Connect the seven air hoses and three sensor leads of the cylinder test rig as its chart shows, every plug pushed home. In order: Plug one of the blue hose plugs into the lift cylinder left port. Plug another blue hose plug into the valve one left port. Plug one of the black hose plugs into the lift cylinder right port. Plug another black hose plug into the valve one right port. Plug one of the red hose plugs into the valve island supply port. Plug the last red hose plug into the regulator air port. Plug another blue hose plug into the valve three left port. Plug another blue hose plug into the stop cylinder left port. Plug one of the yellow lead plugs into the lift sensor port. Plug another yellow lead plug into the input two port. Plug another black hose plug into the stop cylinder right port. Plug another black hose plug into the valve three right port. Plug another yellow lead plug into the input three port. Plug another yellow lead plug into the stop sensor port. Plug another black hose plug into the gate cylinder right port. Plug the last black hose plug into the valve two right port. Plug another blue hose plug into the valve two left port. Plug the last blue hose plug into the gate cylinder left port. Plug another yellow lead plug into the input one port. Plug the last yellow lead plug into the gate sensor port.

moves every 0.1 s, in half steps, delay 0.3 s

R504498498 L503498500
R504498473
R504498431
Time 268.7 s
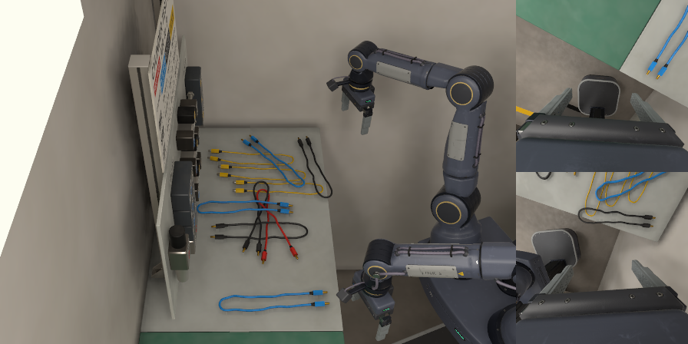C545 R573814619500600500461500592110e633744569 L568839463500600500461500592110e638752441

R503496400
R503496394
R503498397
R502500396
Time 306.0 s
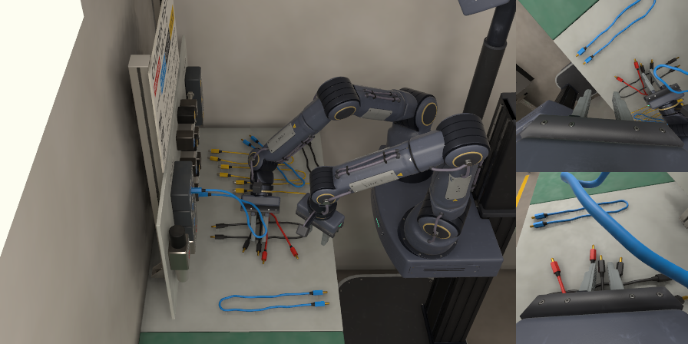C545 R502863540495570428400500507020e553761578 L538818510500599517421489561039e606720494

R501506498500500500480
hold
hold
R501504498502500501500
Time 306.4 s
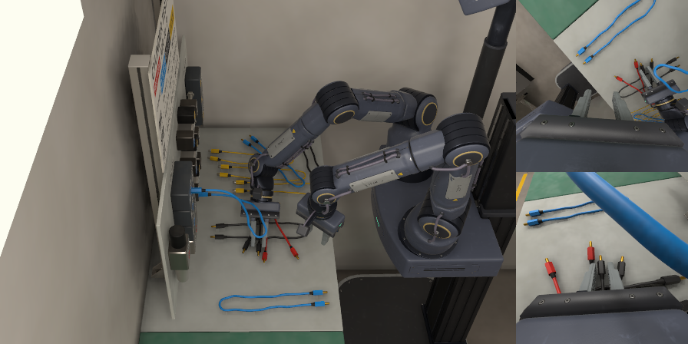C545 R501866539495570429400500507021e552763577 L538818510500599517421489561039e606720495

hold
hold
hold
hold
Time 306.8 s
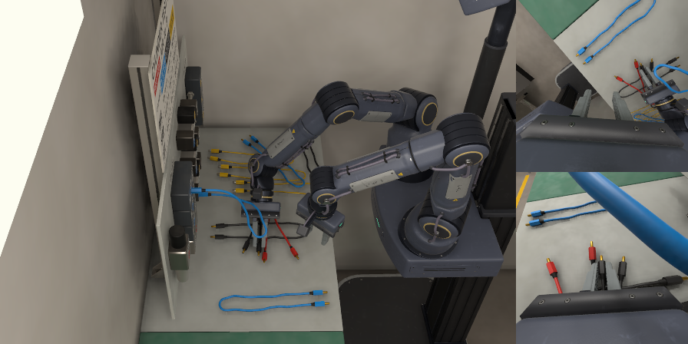C545 R502866539496570428400501506014e552763577 L538818510500599517421489561039e606720495

R498492499
R503478500 L502500504500498500500
R524462499500500500500 L502500507501498498500
R552454503500500497500e537452496 L502500507501498498500
R584462501499498494500e545448492 L501502508501498498500
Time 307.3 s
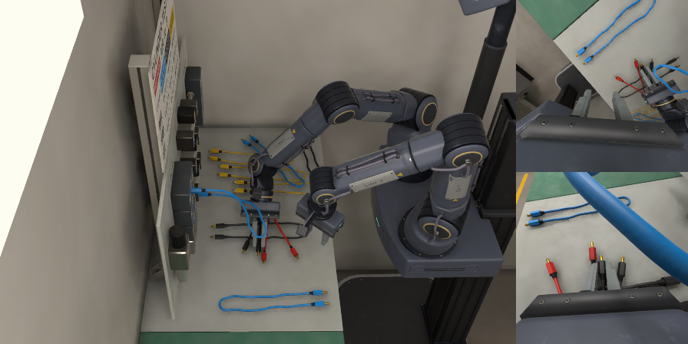C545 R502865539495570429400500507013e552762577 L538818510500599517421489561039e606720495

R607474501501496493500e548448495 L500504510503496497500
R606476503500498490500e546452501 L500506513504496498500
R585468506500502490500 L499506514504496498500
R541444515502508491500 L499506514503496497500
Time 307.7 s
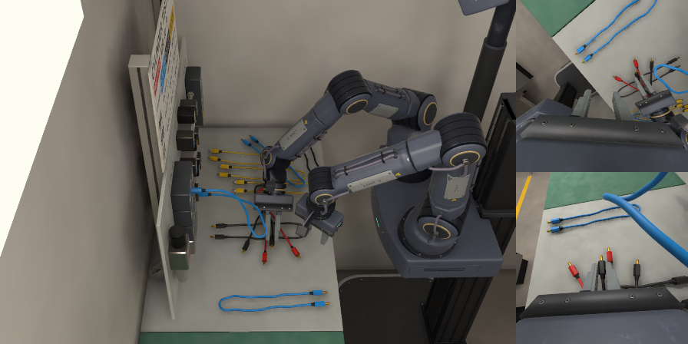C545 R514857539497570429400502506013e560753576 L538819511501598518420490559039e605720495

R498418524502516491500 L497508516504494495500
R466398532502524491500e550444537 L498508519505494497500
R450392537502526494500e549450534 L497510520505494497500
R446392536501526496500e548456533 L497510523507494495500
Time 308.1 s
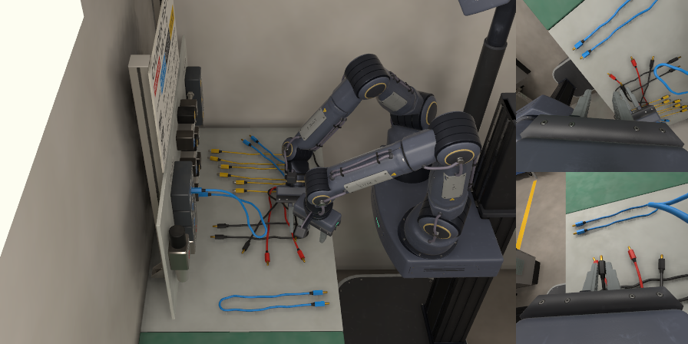C545 R528848541499571429401509510013e570742578 L537820514503598520418490556039e602721496

R447392537501528498500e548462533 L497510523507492495500
R449392538499530502500e550464530 L496512525507492495500
R450394540499530504500e548470526 L497512526507492495500
R449400541499528504500e539478521 L496514525508492493500
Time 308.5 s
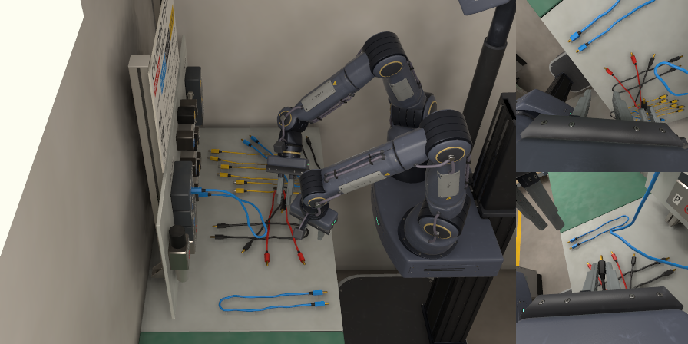C545 R517826548489572432405513529013e580731586 L536823518505597525415491552039e598721498

R444404545501528506500 L496514525509492495500
R437414547501528506500 L496512525508492496500
R431418547501526506500 L497512526508492496500
R429422550502526504500 L497512523507492495500
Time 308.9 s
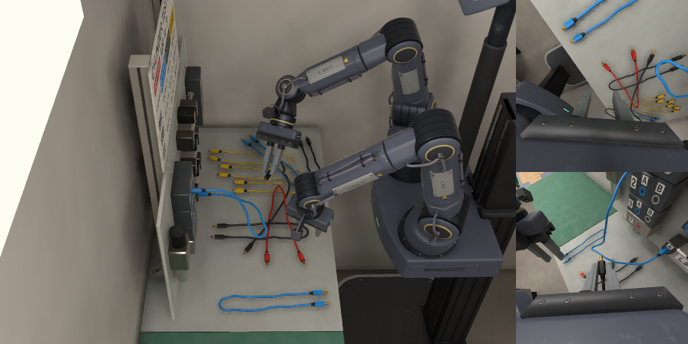C545 R506804556473571436413510548013e590725592 L535826523508595530412492546039e593722500

R425418552502528504500 L496514525507492495500
R432420546503528505500 L496512525508492496500
R440418539505528507500 L497512526508492496500
R463420527505524507500 L497512523508492496500
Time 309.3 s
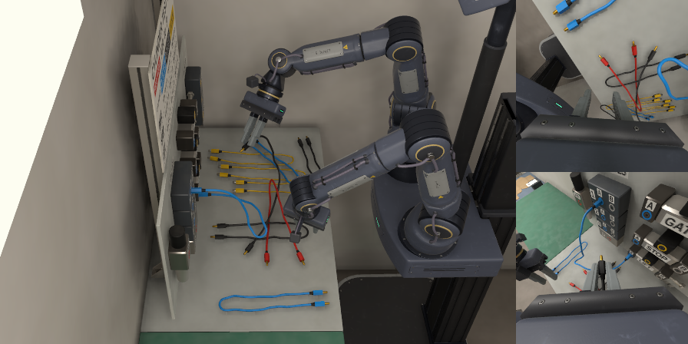C545 R491787566459571443424507565013e591724593 L534829528509593536409493541039e589723501

R481422518505522507500 L497512523508492496500
R495424509504518508500 L496512525508494496500
R502430504505514507500 L497512523507494495500
R504456501503508505500 L499508514
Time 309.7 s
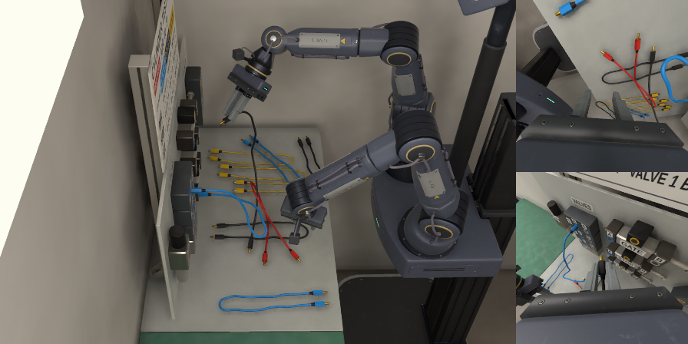C545 R480771574446571454437502578013e589726590 L533832533510590542406494535039e585725502

R503484500
L503498503502500501500
hold
L502498501
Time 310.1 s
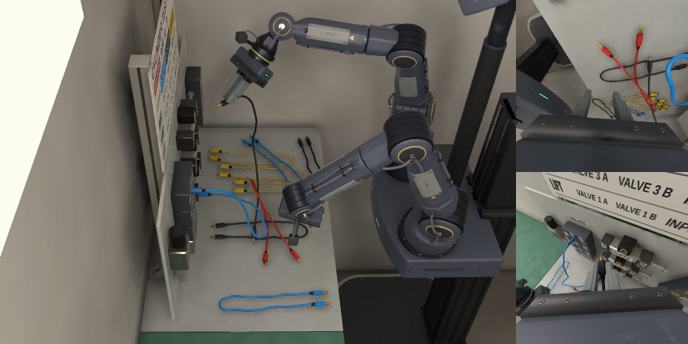C545 R480759574440570461444497583013e593726587 L532834536511589545405495531039e581726503

hold
hold
R503470503502506501500 L500504510501498498500
R502440504503514503500 L498510522505496497500
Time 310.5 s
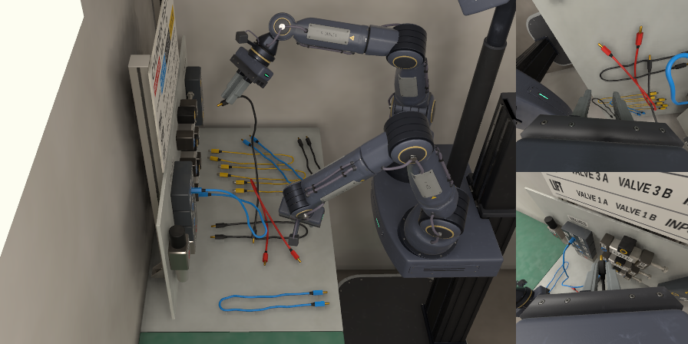C545 R480759574439570461444497583013e593726587 L532834537510588546405495532039e581726503

R502424504504522501500 L497512526508494496500
R503426503504528498500 L497512523507494498500
R507436503504530495500 L497512523505494497500
R513452506501528496500 L497512526505496497500
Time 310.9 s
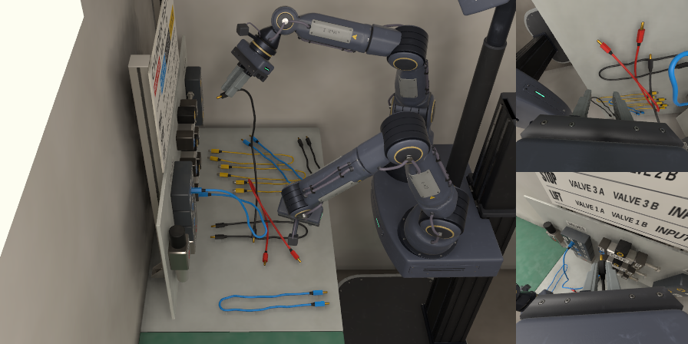C545 R480752575437570466450496586013e594726586 L531835539511587548405496530039e579727504

R520472511500520497500 L497512526505496497500
R527490511500510500500 L498510524505496497500
R533500514502504501500 L498510524506498499500
R534504515502504501500 L496512525506498499500
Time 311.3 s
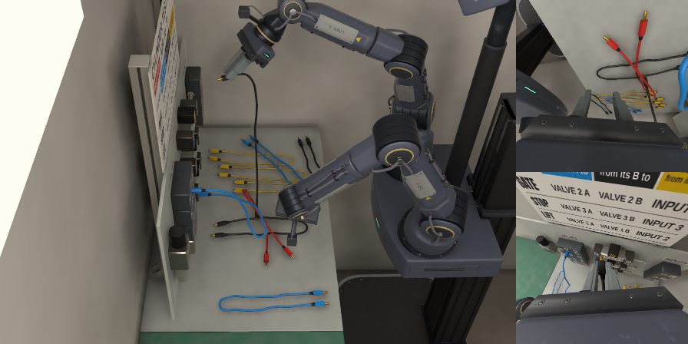C545 R482740575433572481468495595013e592729581 L530838544511584552403497526039e575729504

R534506515500506500500 L497512523505498497500
R534506515500506500500 L497512526505498497500
R536506516500506500500 L497510526505498497500
R536506516500506500500 L497510523504496498500
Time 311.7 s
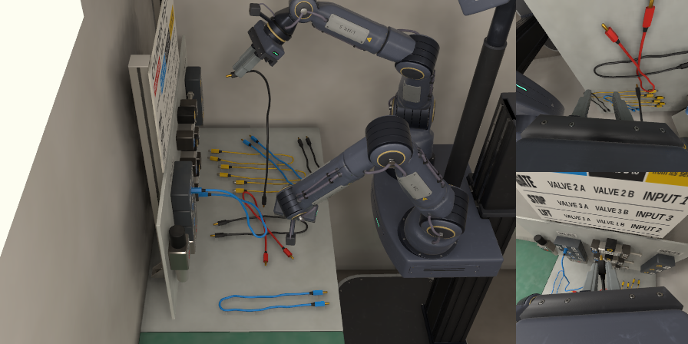C545 R488740578432572484472495596013e599728579 L529841549512582556403497524039e572731505

R534510515 L497510520504496498500
R531516512499502502500 L498508522506498499500
R527528511499498504500 L498508519506498499500
R521540509499492504500 L497506516504498498500
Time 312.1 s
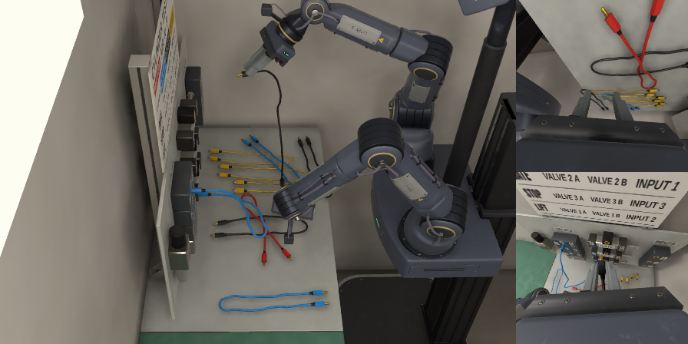C545 R494741581431571487476495597013e607727578 L528843554512580559402499522039e568734507

R517546508499490504500e529490515 L499506514504498498500
R512548507e523492516 L499506514
R511540506e515496507 L500504513503498500500
R507526503500498500500e507500501 L500504510
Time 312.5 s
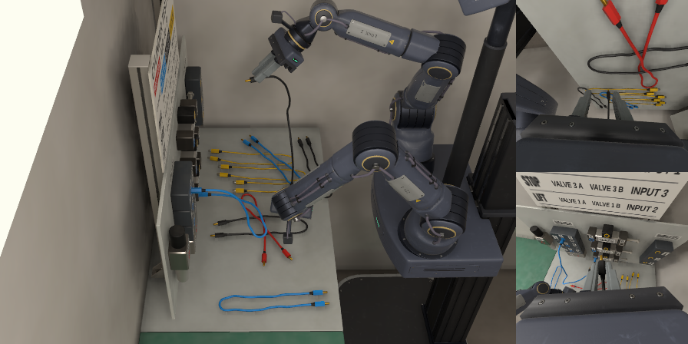C545 R499748583430569484473495596013e614727578 L527845557513578562402500521039e565736507

R506512502 L499504507501498498500
L499502507501500498500
L501500506503500500500
hold
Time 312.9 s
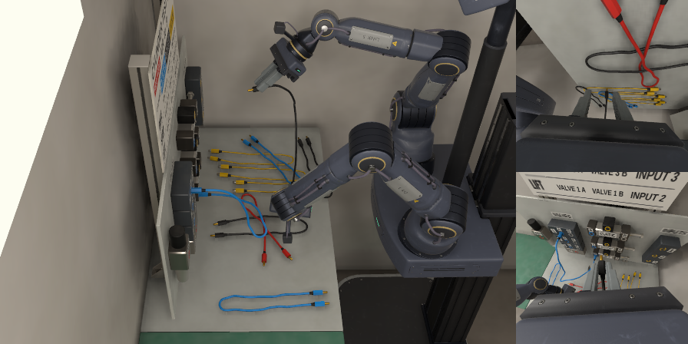C545 R500756584429569482471495596013e618725580 L527846560512577563402500520039e563738507

R503498500
hold
hold
L502504517
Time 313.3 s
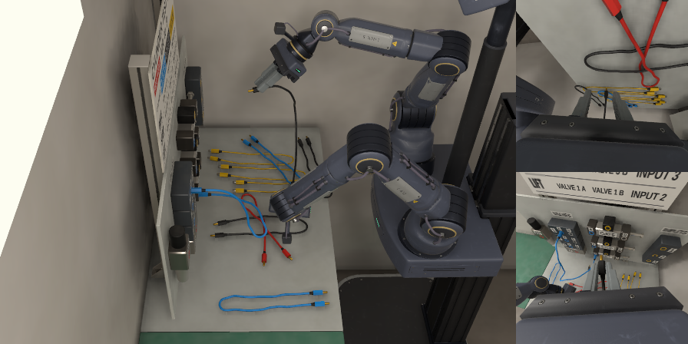C545 R501756584430569482471495596013e618725580 L526847560513576564402500519039e562738507

L502510535
L504518562501500498500e480516535
L504524581503500500500e474522546
L504526591e472526547
L503526592502500501500e471528546
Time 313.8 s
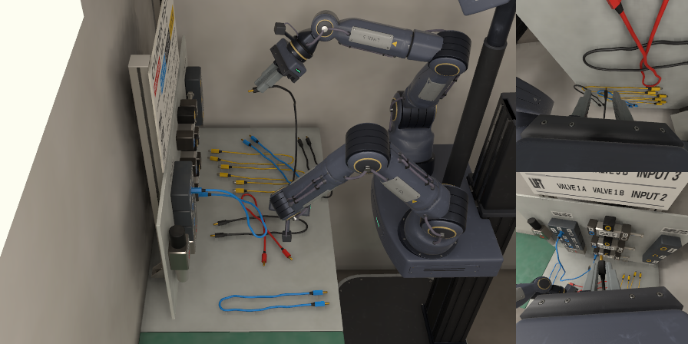C545 R501756584430569482471495596013e618726580 L527848564513576564402500519039e561739509

L504528588503500500500e472532544
L506528579e475532541
L507532562e477532535
L508532547502498501500e479532529
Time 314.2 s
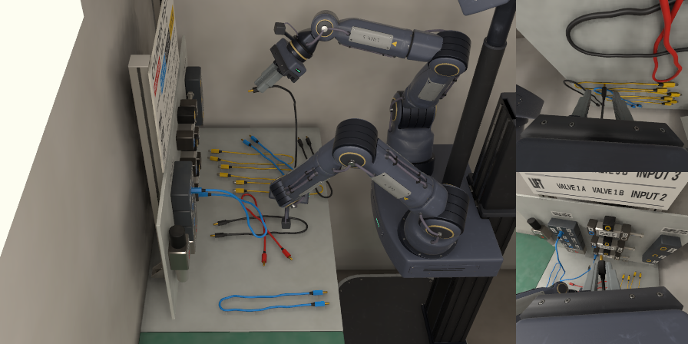C545 R501756584430569482471495596013e618726580 L527853582513575565402500520039e555744518

L508528532
L503518518
L504508508
hold
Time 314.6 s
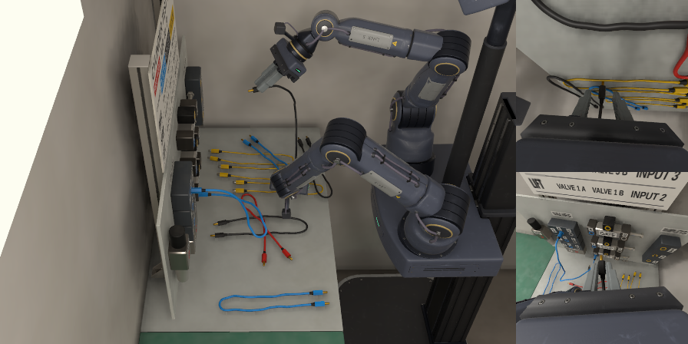C545 R501756584430569482471495596013e618725580 L528860596514574566402500520039e550751526

hold
L500498500500500500461
hold
hold
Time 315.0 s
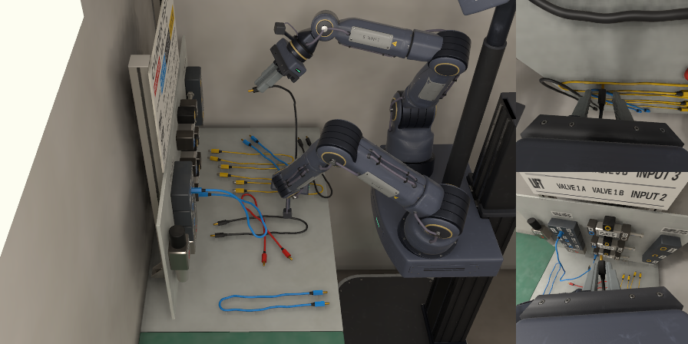C545 R501756584430569482471495596013e618726580 L529863598513574566402500519039e549753528

hold
hold
hold
hold
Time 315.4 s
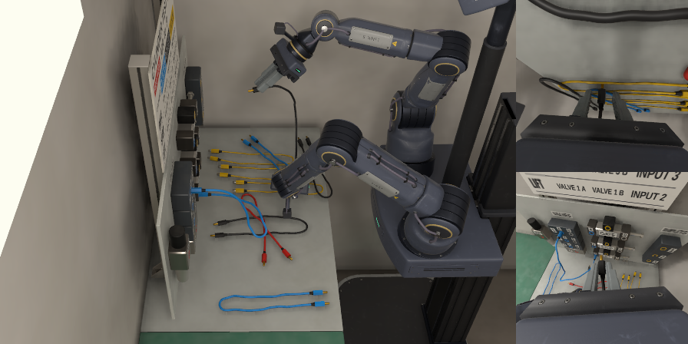C545 R501756584430569482471495596013e618726580 L528863598513574566402500519031e549753528

hold
hold
hold
hold
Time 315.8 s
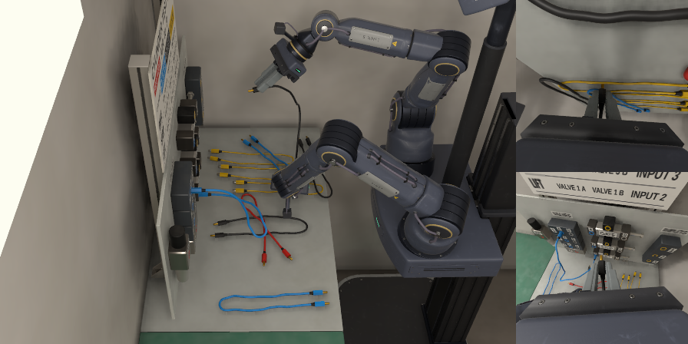C545 R501756584430569482471495596013e618726580 L528863598513574566402500519012e549753528

R499510504 L499490489496506505500
R495522509500500503500 L492480475491514508500
R489542517502498504500 L483464461482522516500
R484562523502498504500 L476450447476530524500
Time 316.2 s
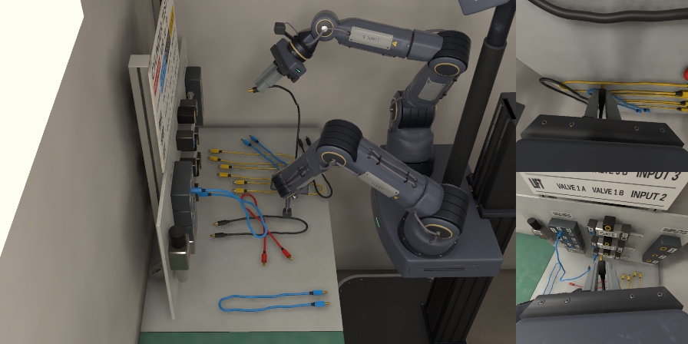C545 R500756584430569482471495596013e618726580 L528863598513574566402500520012e549753528

R482578529503500505500e480490522 L472440439473534530500
R481588533505500507500 L470436435474536533500
R481594533505500507500 L469434434475536534500
R482594535506500505500 L467432432475534534500
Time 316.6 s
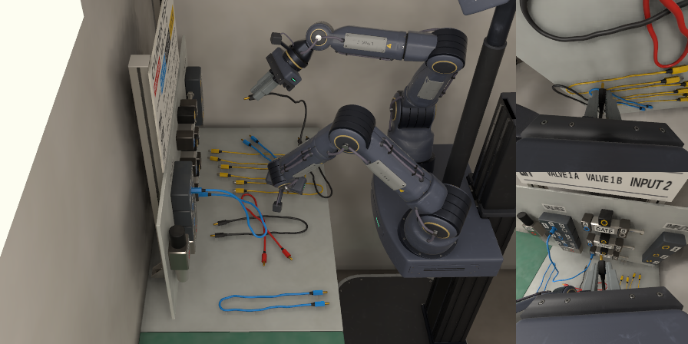C545 R497767588428567482470494595013e617725581 L524855589513584553407491537012e556745531

R481590533507500503500 L466432434477532535500
R483586530509500502500 L466432437478530536500
R481582523510502500500e440492549 L464436440480530535500
R479580516510502500500e434498547 L458434443480528535500
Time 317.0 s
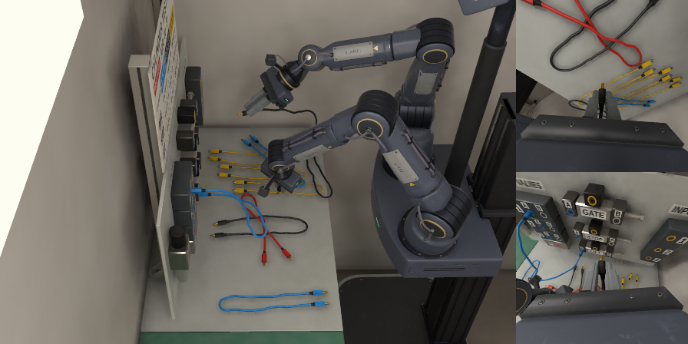C545 R493787594426565485470488595013e610722588 L517841575502593536424478561012e568734531

R477578510511504499500e430506536 L450434447480526535500
R476576504511508499500e428512535 L446434449481524536500
R478576498513510497500e425516545 L443434449481524539500
R484576497513514497500 L444436452481524539500
